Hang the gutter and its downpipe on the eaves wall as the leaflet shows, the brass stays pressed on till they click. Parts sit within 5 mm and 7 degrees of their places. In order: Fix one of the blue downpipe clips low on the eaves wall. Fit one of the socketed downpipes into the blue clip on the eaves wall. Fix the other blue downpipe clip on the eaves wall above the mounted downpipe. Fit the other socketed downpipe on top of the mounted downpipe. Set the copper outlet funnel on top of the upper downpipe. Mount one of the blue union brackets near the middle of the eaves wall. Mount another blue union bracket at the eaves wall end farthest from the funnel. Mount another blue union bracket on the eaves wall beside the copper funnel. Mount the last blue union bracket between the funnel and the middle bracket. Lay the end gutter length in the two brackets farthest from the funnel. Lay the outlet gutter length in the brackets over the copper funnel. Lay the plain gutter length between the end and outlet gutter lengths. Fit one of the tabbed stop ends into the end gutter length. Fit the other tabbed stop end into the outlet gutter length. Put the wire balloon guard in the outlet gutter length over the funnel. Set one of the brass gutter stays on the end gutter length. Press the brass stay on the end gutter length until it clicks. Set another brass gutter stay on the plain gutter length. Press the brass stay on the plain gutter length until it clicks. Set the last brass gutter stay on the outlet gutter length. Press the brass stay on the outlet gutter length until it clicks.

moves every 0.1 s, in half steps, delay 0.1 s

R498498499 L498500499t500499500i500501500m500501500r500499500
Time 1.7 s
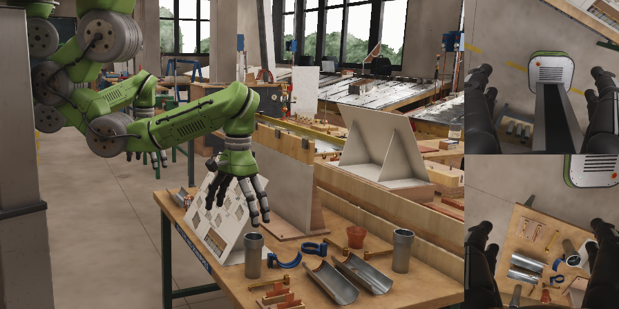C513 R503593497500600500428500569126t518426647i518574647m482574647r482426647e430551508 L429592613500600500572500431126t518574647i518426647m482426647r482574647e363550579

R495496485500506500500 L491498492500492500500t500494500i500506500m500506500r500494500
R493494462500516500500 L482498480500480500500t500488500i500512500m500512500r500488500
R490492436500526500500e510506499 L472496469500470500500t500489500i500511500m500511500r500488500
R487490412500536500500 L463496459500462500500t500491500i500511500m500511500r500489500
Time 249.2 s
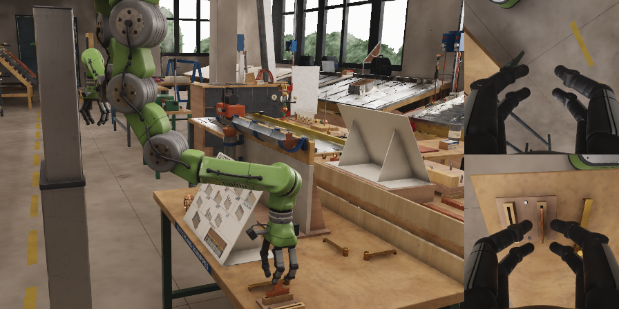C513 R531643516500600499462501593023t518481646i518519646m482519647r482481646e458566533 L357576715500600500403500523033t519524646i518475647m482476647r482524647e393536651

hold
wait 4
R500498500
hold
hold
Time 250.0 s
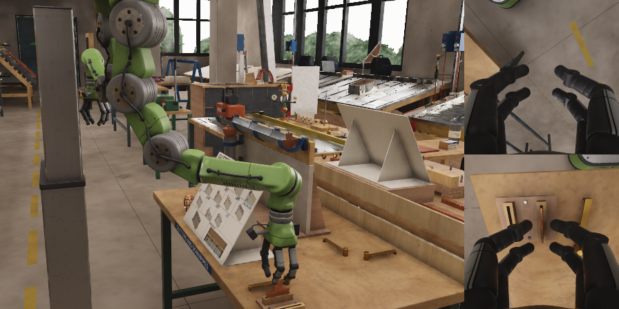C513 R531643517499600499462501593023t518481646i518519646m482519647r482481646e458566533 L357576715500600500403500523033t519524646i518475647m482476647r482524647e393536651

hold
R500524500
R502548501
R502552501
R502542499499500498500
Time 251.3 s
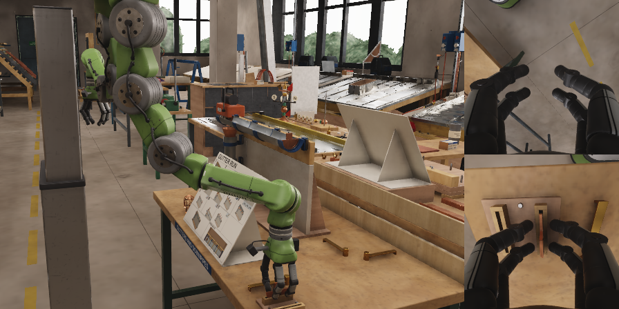C513 R532654517500600499462501593019t518483646i518518646m482517647r482482646e461567533 L357576715500600500403500523033t519524646i518475647m482476647r482524647e393536651

Rt500505500i500496500m500495500r500504500
Rt500505500i500496500m500495500r500504500
Rt500505500i500496500m500495500r500504500
Rt500505500i500496500m500495500r500504500
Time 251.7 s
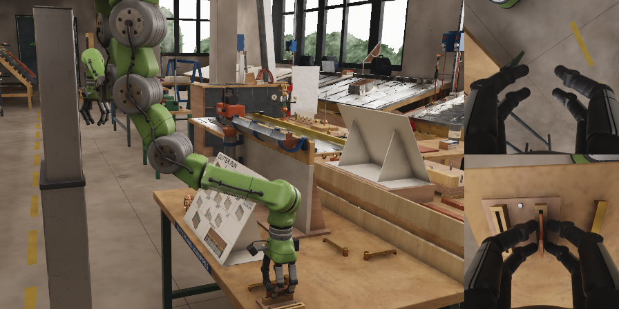C513 R532654517500600499462501593008t518489646i518513646m482511647r482487646e460567533 L357576715500600500403500523033t519524646i518475647m482476647r482524647e393536651

Rt500505500i500495500m500495500r500504500
Rt500499500i500495500m500499499r500504500
Ri500498500r500504500
Rt500508496i500491496m500488495r500509496
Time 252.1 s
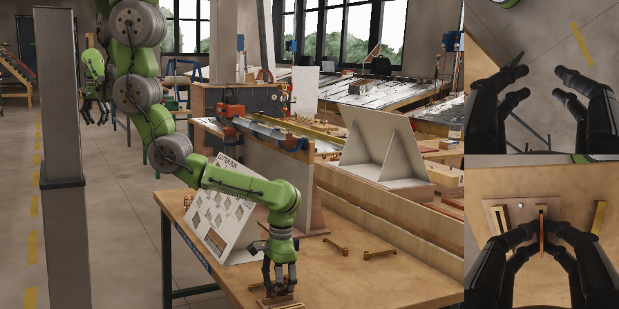C513 R532654517500600499462501593002t518492647i518509647m482509648r482491647e460567533 L357576715500600500403500523033t519524646i518475647m482476647r482524647e393536651

Rt500525487i500471483m500468481r500528483
Rt500536476i500457465m500453463r500543465
R500496500t500537472i500453457m500451456r500546458
R500480500
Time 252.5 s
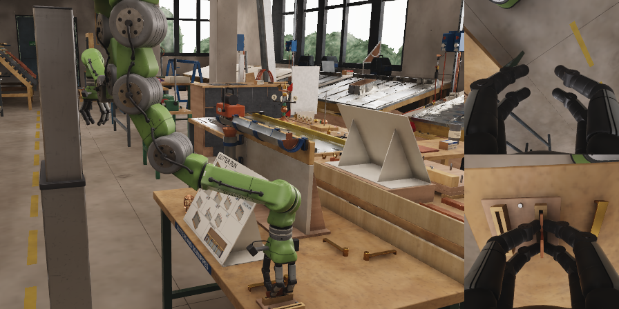C513 R532654517500600498462501593000t518494646i518507646m482507646r482493646e460567533 L357576715500600500403500523033t519524646i518475647m482476647r482524647e393536651

R499460498i500453458r500545459
R499452498r500545460
R498458499
R498476499
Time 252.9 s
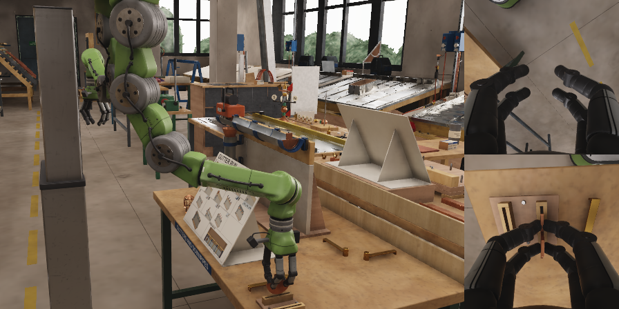C513 R532647517500600499462501593000t518495646i518507646m482506646r482494645e459566533 L357576715500600500403500523033t519524646i518475647m482476647r482524647e393536651

R500492500
hold
hold
R498480507
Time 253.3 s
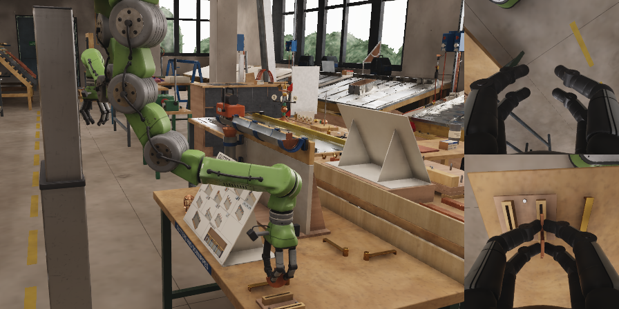C513 R532644517500600499462501593000t518495646i518507646m482506646r482494645e458566533 L357576715500600500403500523033t519524646i518475647m482476647r482524647e393536651

R497458520502504499500
R493444542502508499500
R493436562504510501500
R492432573504514501500
